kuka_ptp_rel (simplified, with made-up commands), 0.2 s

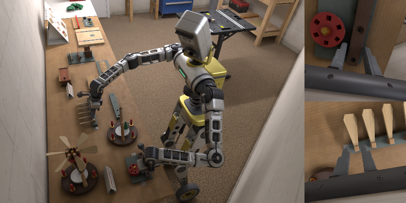R joints 80 11 -85 50 -108 75 39, 627 -90 97, 24 1 -97, 2 -100 0, 26. L joints 21 54 -21 98 70 -94 112, 409 330 36, 0 -24 -97, -100 -2 1, 35. Torso joints 467. Base. Camera 636 944 1101, -26 -70 -67, -95 31 5

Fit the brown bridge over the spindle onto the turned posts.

L: PTP_REL {A1 -0.08, A2 -0.20, A3 -0.17, A4 -0.09, A5 -0.23, A6 0.21, A7 0.01}
